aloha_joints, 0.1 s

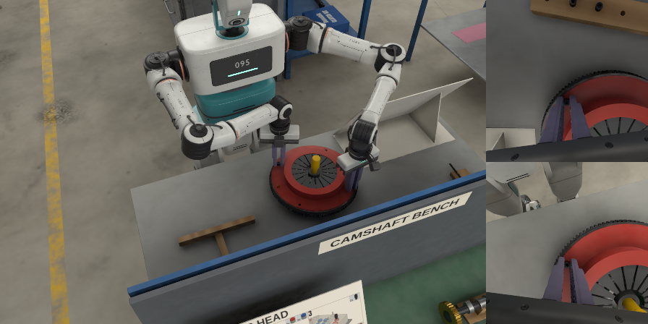R joints 83 -1 -101 107 -99 82 -46, 278 69 61, 0 -1 -100, 42 91 -1, 12. L joints 82 49 -94 98 -97 81 57, 472 251 60, 0 0 -100, 12 -99 0, 12. Torso joints 360. Base. Camera 1175 -345 1203, -63 20 -75, 35 93 -5
[1.427, 0.854, -1.645, 1.707, -1.690, 1.408, 0.989, 0.09, 1.457, -0.019, -1.757, 1.864, -1.732, 1.434, -0.805, 0.09, 0.360, 0.000, 0.000, 0.000]

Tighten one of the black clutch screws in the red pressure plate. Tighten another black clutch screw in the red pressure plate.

[1.458, 0.852, -1.686, 1.702, -1.667, 1.382, 0.472, 0.00, 1.427, -0.010, -1.735, 1.872, -1.758, 1.456, -0.309, 0.00, 0.359, 0.000, 0.000, 0.000]
